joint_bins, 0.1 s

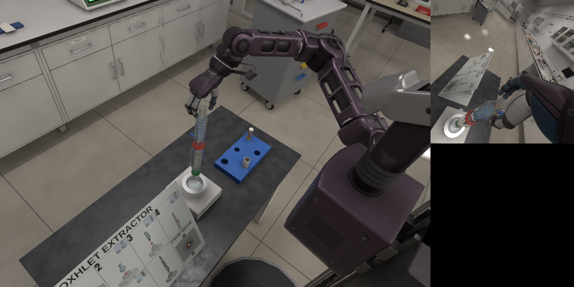R joints 109 32 -93 96 119 -61 -21, 472 13 1186, 0 0 -100, 13 99 0, 42, tips 12 12 105, 20 66 105, 5 67 106, -8 33 51, -18 33 46. Torso joints 731. Base. Camera 77 432 1709, 41 -52 -75, -69 -71 12

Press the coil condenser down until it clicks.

130 127 130 125 130 124 128 130 128 128 128 128 128 128 128 128 128 128 128 128 128 128 128 128 128 128 128
